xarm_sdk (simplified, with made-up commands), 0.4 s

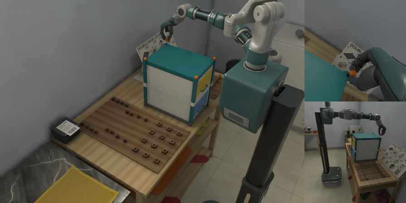R 756 -373 1176, 0 1 -100, 99 11 0, 12, tips 15 33 124, 24 59 125, 7 61 126, -10 43 57, -22 41 52. Base. Camera -241 897 2010, 51 -58 -64, -75 -66 0
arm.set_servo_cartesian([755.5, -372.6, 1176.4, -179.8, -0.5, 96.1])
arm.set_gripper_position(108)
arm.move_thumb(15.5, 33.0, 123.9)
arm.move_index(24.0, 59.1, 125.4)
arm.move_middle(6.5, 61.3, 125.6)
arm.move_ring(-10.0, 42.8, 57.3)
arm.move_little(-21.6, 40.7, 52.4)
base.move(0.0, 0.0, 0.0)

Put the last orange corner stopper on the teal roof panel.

arm.set_servo_cartesian([756.5, -374.4, 1169.3, -180.3, -0.4, 96.2])
arm.set_gripper_position(0)
arm.move_thumb(16.1, 39.4, 122.1)
arm.move_index(23.1, 54.7, 123.7)
arm.move_middle(6.5, 58.9, 124.9)
arm.move_ring(-10.1, 43.0, 57.0)
arm.move_little(-21.0, 39.9, 53.2)
